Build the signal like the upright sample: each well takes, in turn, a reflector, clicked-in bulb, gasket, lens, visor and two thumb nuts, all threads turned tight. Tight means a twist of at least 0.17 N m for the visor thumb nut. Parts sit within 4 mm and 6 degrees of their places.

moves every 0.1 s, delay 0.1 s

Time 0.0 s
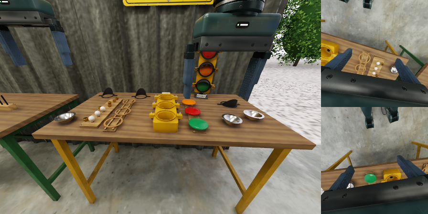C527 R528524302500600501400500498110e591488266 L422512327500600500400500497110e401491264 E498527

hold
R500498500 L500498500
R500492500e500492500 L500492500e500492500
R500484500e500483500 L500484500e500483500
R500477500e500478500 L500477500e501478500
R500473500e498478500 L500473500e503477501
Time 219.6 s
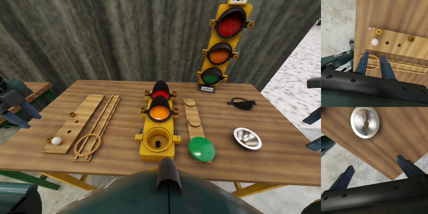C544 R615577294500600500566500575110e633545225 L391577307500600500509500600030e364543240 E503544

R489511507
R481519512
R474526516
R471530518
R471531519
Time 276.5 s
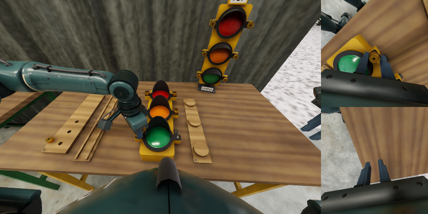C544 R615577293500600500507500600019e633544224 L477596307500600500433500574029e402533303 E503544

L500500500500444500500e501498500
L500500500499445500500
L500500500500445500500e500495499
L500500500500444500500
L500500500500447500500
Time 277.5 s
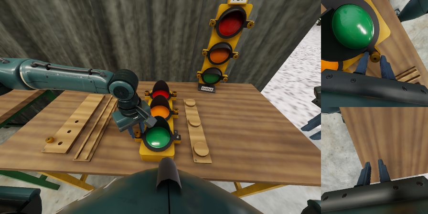C544 R615577293500600500507500600019e633544224 L477595307500600500418501443029e402531303 E503544

hold
hold
L501500500500504500500
L501500501500524500500
L501500501500545500500e501501501
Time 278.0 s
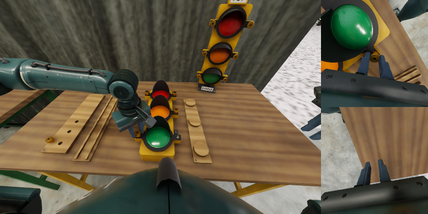C544 R615577293500600500507500600019e633544224 L477596307500600500414500449024e402531303 E503544

L501500500500554500500
L500500500500556500500
L500500500500557499500e499501499
L500500500500556499500
L500500500500555500500
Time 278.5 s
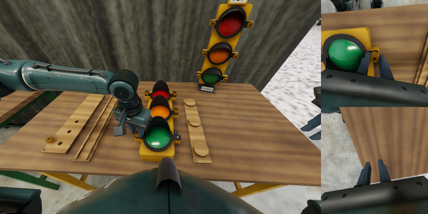C544 R615577293500600500507500600019e633543224 L477595307500600500411500545024e402532303 E503544

L500500501500556500500
L499500501500556499500e498501499
L499500501500556499500
L499500501500556500500
L499500501500557500500
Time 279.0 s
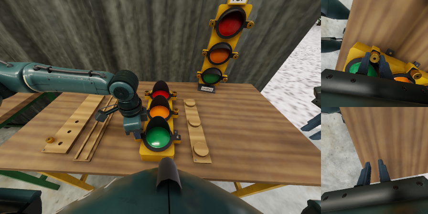C544 R615577293500600500507500600019e633544224 L477596307500600500494500600023e402533303 E503544

L499500502500556500500e500500500
L499500502500555500500
L499500502500556500500
L499500502500556500500
L499500503500556500500e500500500
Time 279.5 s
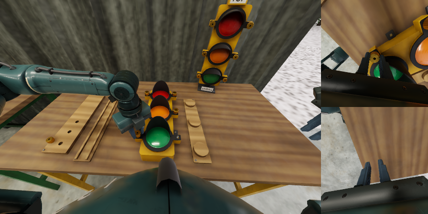C544 R615577293500600500507500600019e633544224 L477596307500600500583500555023e402535303 E503544

L499500503501557499500
L500500503501557499500
L500500503501556499500e501500500
L500499503501555499500
L500499503501555499500
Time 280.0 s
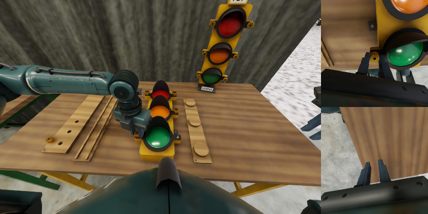C544 R615577293500600500507500600019e633544224 L477596307500600499589500455023e402536303 E503544

L501499502501556499500
L501499502501552499500e500500500
L501499502500533499500
hold
hold
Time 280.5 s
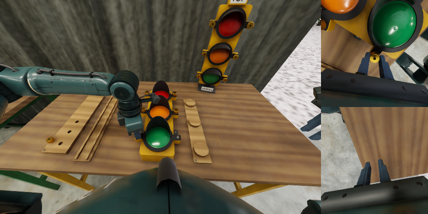C544 R615577293500600500507500600019e633544224 L477596307499600500529500404023e402537304 E503544

hold
L501499502501499499510
L501499502501495499507
L501499501500476500500
L500500500500455500500
L500501500500446500500e501497500
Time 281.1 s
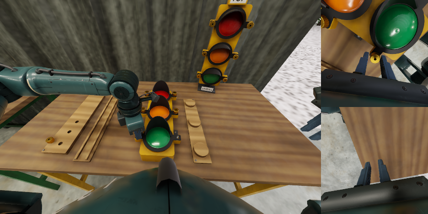C544 R615577293500600500507500600019e633544224 L477596307500600500543500410030e402537303 E503544

L500500500500444500500
L500500500500444500500
L500500499500444500500e499498499
L500500500500443500500
L500500500499444501500
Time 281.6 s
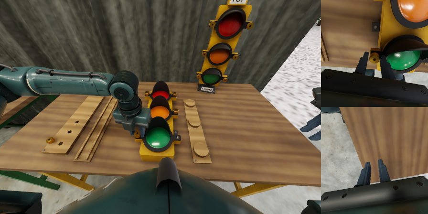C544 R615577293500600500507500600019e633544224 L477596307500600501600500490030e402536303 E503544

L500500500499444501500e502496501
L500500500500445500500
L500500500501444500500
L500500500500444501500
L500500500499444501500e500496500
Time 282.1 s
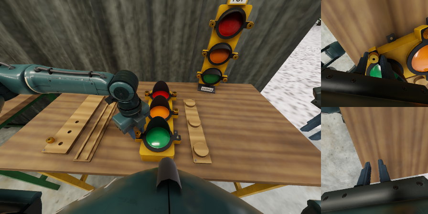C544 R615577293500600500507500600019e633544224 L477596307500600501558499581030e402535303 E503544

L500500500500444500500
L500500500500444500500
L500500500500445500500
L500500500500444500500e502497500
L500500500500443501500
